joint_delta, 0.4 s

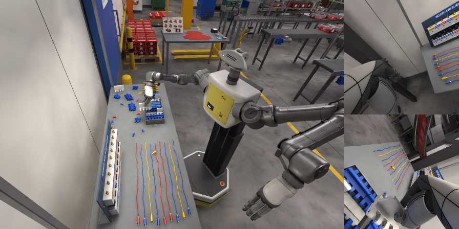R joints -16 55 27 131 88 -74 -61, 439 -458 177, 44 -8 -90, 29 95 6, 0, tips 17 39 134, 18 57 135, 7 49 68, -11 47 60. L joints 48 140 -54 132 113 -36 15, 404 538 404, 0 0 -100, -100 0 0, 104, tips 9 10 133, 25 -112 135, 6 -113 135, -11 -113 131. Torso joints 818. Base. Camera 844 563 1066, -41 -61 -68, -86 51 5

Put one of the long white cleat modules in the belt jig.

R414443526548465516491500t502519493i504481491m500499500r500499500 L498499502500497501503500 B500500500
